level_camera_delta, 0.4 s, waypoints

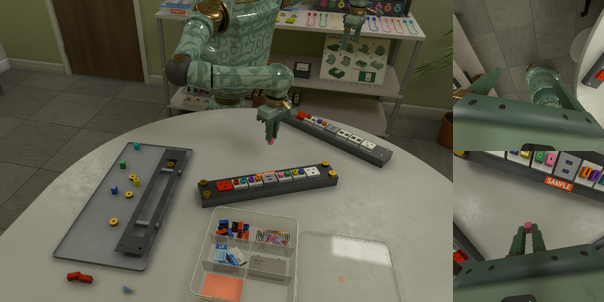R 154 655 944, -1 100 0, -75 -1 -67, 14. L 533 530 1465, 0 100 0, -63 0 -78, 110. Base. Camera 763, 1 61 80, 100 -1 0

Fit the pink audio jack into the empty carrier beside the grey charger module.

R633499554500495499493 L500500500500500500500
